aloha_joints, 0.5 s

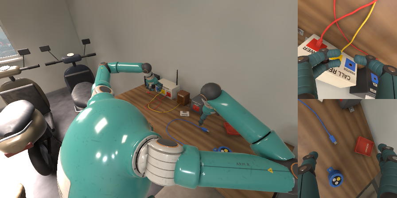R joints 81 66 -31 134 -108 102 -82, 469 -173 148, 51 9 -86, 81 -39 44, 126, tips 0 -75 146, 12 74 147, -12 74 147. L joints 85 90 -57 119 78 -79 -1, 511 330 81, 36 8 -93, -56 81 -15, 24, tips 0 21 130, 12 -20 131, -12 -20 131. Torso joints 421. Base. Camera -81 -408 622, 48 69 -55, 78 -61 -8
[1.480, 1.577, -0.994, 2.083, 1.365, -1.373, -0.014, 0.19, 0.000, 0.021, 0.130, 0.012, -0.020, 0.131, -0.012, -0.020, 0.131, 1.408, 1.157, -0.544, 2.340, -1.894, 1.776, -1.431, 1.00, 0.000, -0.075, 0.146, 0.012, 0.074, 0.147, -0.012, 0.074, 0.147, 0.421, 0.000, 0.000, 0.000]

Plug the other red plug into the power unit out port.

[1.413, 1.657, -0.960, 1.944, 1.494, -1.337, 0.306, 0.19, 0.000, 0.021, 0.130, 0.012, -0.020, 0.130, -0.012, -0.020, 0.130, 1.409, 1.156, -0.545, 2.339, -1.894, 1.777, -1.431, 1.00, 0.000, -0.075, 0.146, 0.012, 0.074, 0.147, -0.012, 0.074, 0.147, 0.421, 0.000, 0.000, 0.000]
